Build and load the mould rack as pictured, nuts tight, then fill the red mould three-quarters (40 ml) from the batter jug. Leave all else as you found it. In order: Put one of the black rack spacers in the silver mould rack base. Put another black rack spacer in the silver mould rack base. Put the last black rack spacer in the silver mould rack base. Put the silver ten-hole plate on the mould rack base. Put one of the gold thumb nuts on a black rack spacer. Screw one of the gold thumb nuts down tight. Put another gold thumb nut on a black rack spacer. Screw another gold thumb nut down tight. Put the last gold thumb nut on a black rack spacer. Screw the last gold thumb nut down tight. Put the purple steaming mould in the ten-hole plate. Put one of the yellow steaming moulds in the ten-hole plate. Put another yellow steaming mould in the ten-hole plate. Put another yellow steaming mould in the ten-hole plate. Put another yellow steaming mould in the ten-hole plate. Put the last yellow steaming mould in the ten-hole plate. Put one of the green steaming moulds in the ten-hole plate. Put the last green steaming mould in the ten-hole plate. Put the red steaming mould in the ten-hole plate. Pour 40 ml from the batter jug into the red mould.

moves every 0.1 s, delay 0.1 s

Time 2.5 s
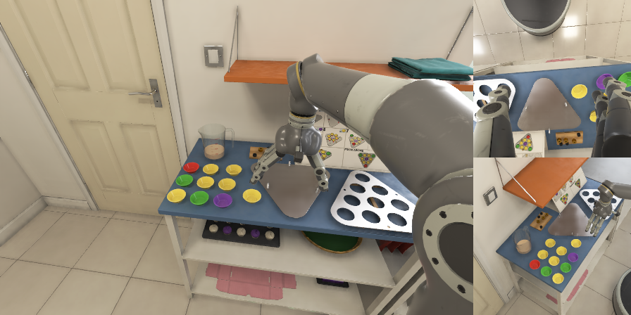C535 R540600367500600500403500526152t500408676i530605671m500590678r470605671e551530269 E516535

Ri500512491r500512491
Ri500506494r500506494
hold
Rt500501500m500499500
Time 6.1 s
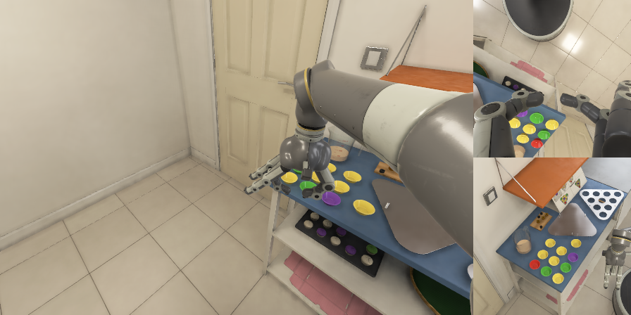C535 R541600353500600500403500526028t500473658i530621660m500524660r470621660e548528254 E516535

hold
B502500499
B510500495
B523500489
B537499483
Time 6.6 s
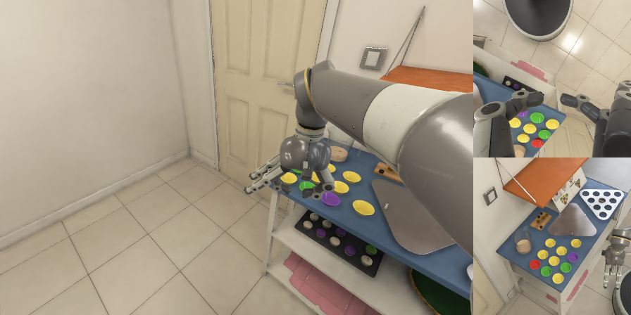C535 R541600353500600500403500526028t500473658i530622660m500524660r470622660e549528256 E516535

B547499477
B555499474
R501500500 B559499472
B561498470
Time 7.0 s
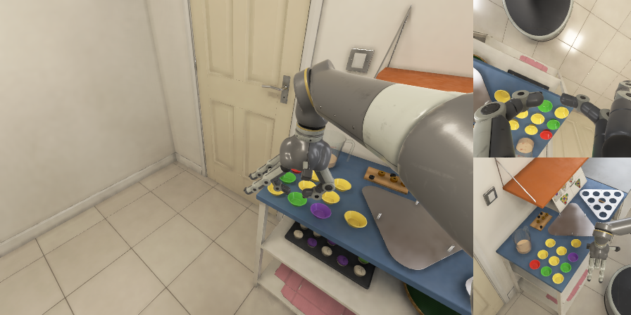C535 R541600353500600500403500526028t500473658i530622660m500524660r470622660e549528257 E516535

B559498471
B553499475
B545499480
B534499483
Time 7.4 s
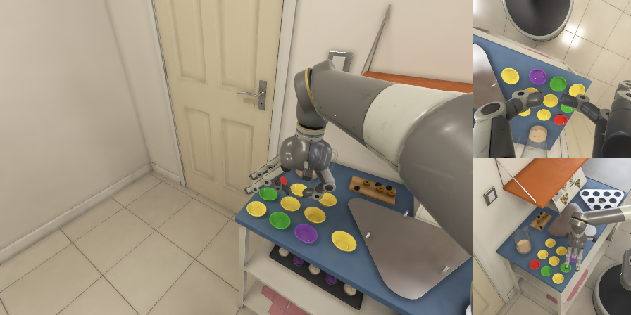C535 R541600352500600500403500526028t500473658i530622660m500524660r470622660e549528256 E516535

B521500490
R499499499 B508500497
hold
hold
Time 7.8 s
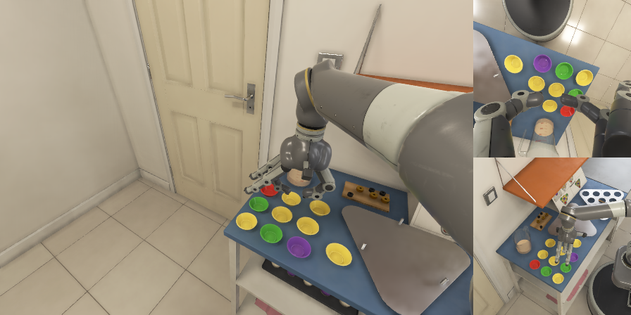C535 R541600353500600500403500526028t500473658i530622660m500524660r470622660e548528254 E516535

hold
hold
hold
E490502
E466505
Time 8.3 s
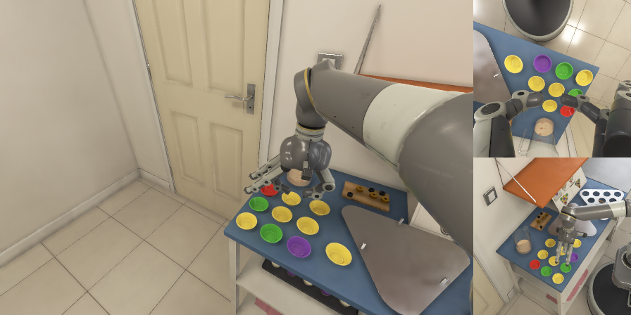C535 R540600353500600500403500525028t500473658i530622660m500524660r470622660e548528255 E515535

E432511
E400516
E379519
E375520
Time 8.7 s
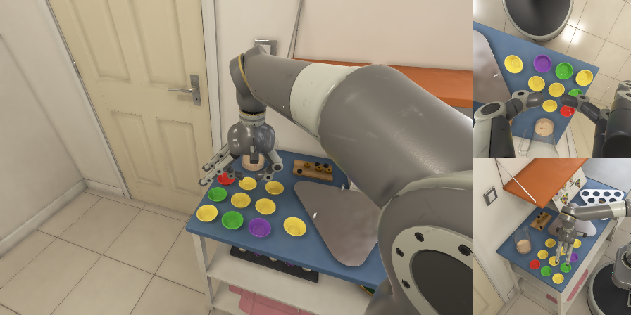C538 R502599358500600500400500496028t500473658i530622660m500524660r470622660e538527267 E498538

E387518
E415514
E450508
hold
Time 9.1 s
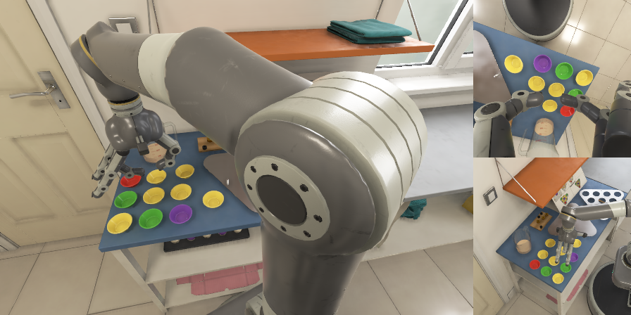C542 R443597344500600500413500451028t500473658i530622660m500524660r470622660e517525279 E472542

hold
hold
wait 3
R500501500
R500507500e500507500
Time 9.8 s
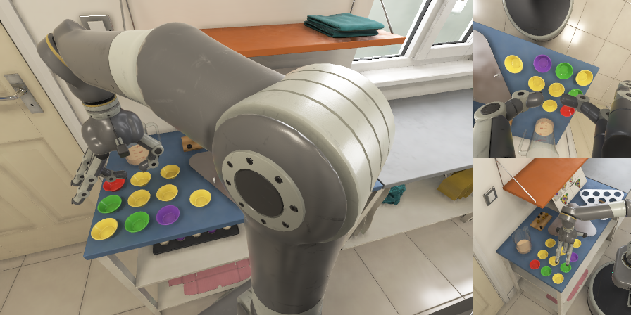C542 R438597341500600500415500447028t500473658i530622660m500524660r470622660e514525279 E469542

R500515500e500515500
R500520500e500520500
R500519500e500521500
R500514500e500516500
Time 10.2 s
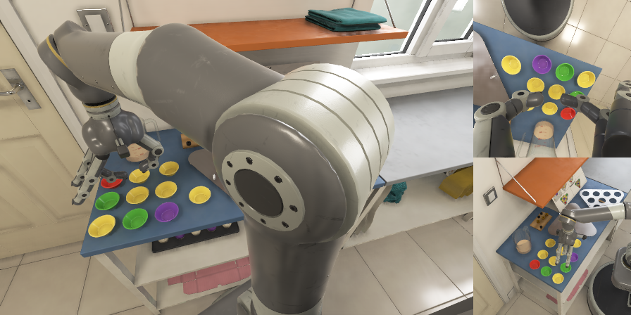C542 R437597341500600500415500447028t500473658i530622660m500524660r470622660e514526279 E469542

R500506500e500507500
hold
hold
hold
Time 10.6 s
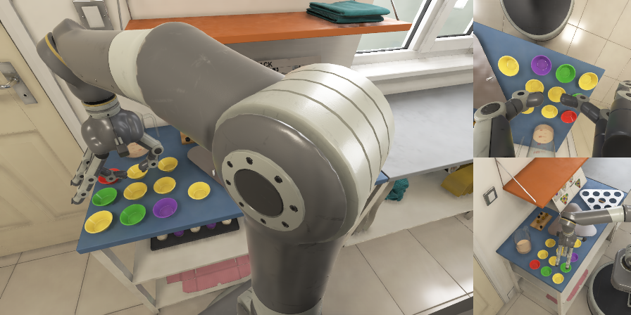C542 R437597341500600500415500447028t500473658i530622660m500524660r470622660e514525279 E469542

hold
R507507506
R514515513
R521523521
R525527526
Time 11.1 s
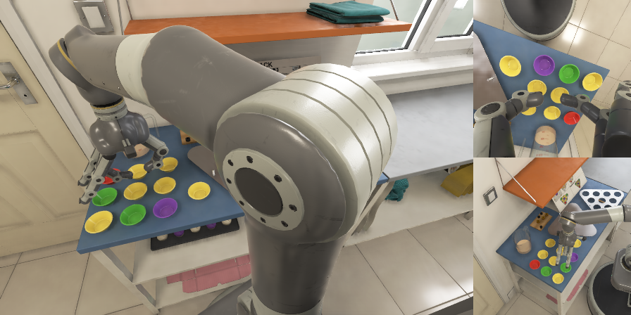C542 R441601345500600500415500447028t500473658i530622660m500524660r470622660e515525280 E469542

R528529530500504500500
R528527533500508500500
R525522538501516500500
R523517542501525500500
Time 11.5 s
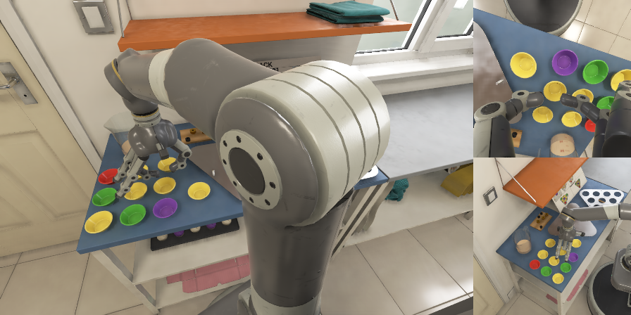C542 R452612357500600499412500452028t500473658i530622660m500524660r470622660e514525283 E469542

R522513545501530500500
R522512546500531500500
R522511546500531500500
R522511546501532500500
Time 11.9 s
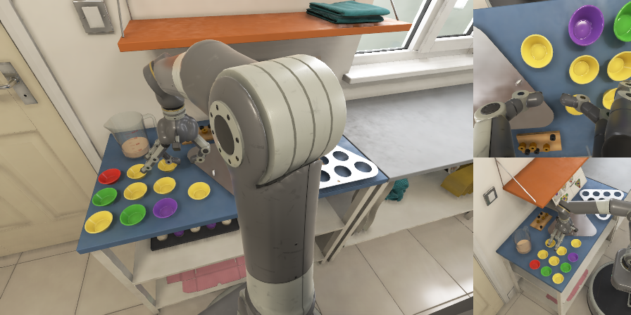C542 R461619377500600499400500493028t500473658i530622660m500524660r470622660e511527295 E469542

R521512545501532500500
R519512545501531500500
R509511546501527500500
R496510546501521500500
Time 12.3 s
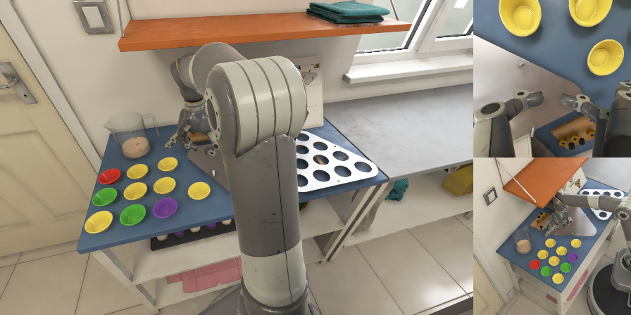C542 R470624397500600499409501540028t500473658i530622660m500524660r470622660e507532309 E469542

R479509542501512500500
R467507537
R462505533
R463505530
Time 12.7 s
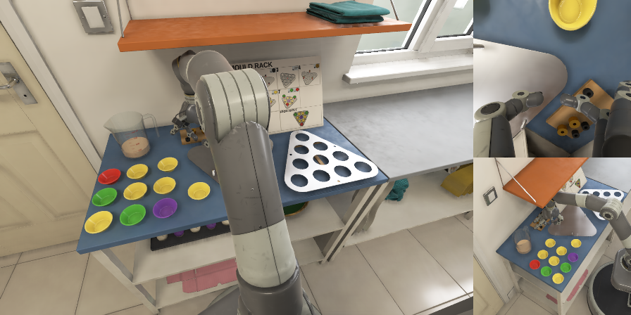C542 R461629417500600499419501559028t500473658i530622660m500524660r470622660e497546330 E469542

R471504523
R479503515
R490500508
hold
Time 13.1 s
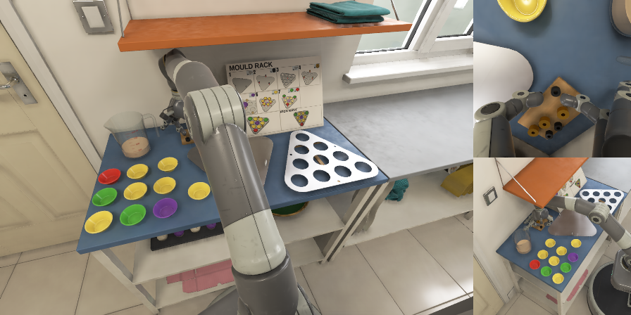C542 R450630426500600499419501558028t500473658i530622660m500524660r470622660e491554337 E469542

hold
R499500499
hold
hold
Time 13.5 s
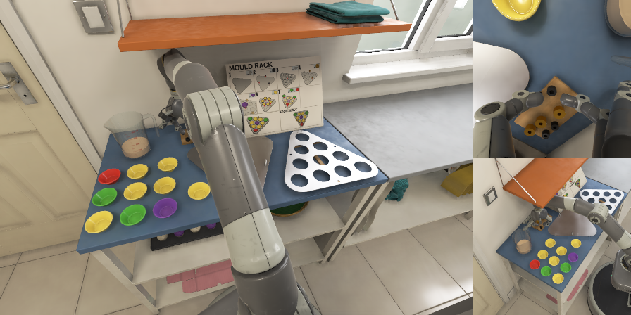C542 R450630426500600500419500558028t500473658i530622660m500524660r470622660e491554337 E469542

hold
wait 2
R499505501
R499511501
R500514501
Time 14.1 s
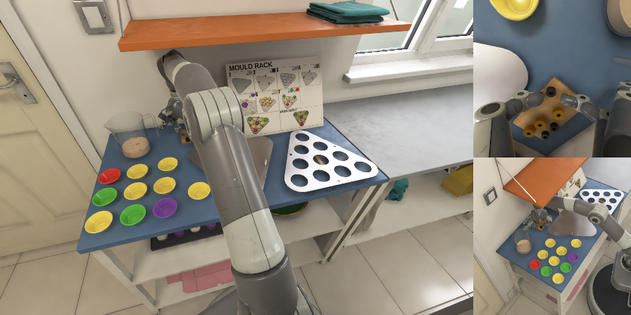C542 R449633427500600500418500558028t500473658i530622660m500524660r470622660e491554338 E469542

R501512500
R500507500
Rt500504500i500503497m500496500r500503497
Rt500505500
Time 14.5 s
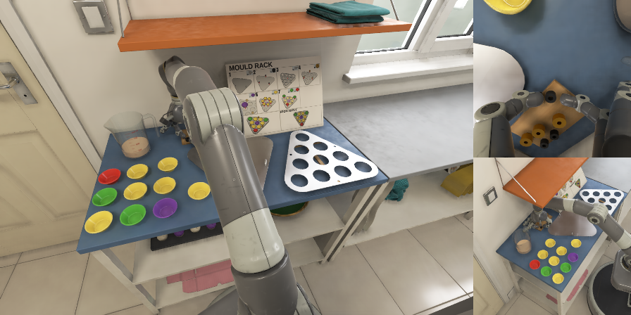C542 R449636427500600500419500558027t500473658i530622660m500524660r470622660e491555338 E469542

Rm500496500
Rt500504500m500496500
Rm500496500
Rt500503500m500496500
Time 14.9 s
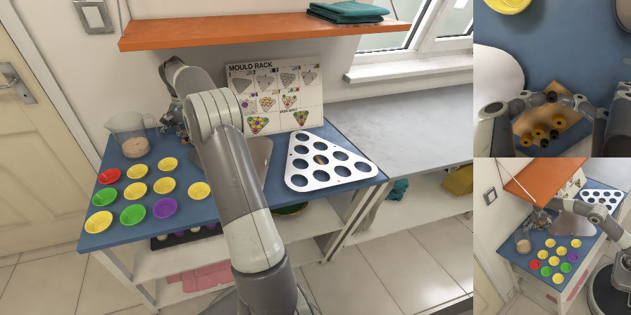C542 R449636427500600500419500558018t500478658i530621660m500519660r470621660e491555338 E469542

R500501500t500499500m500499500
Rt500500499i500501499m500498499r500501499
R500500500i500499501r500499501
R500495500t500502499i500498502m500497499r500498502
R500488500i500498501r500498501
R500485500i500498501r500498501
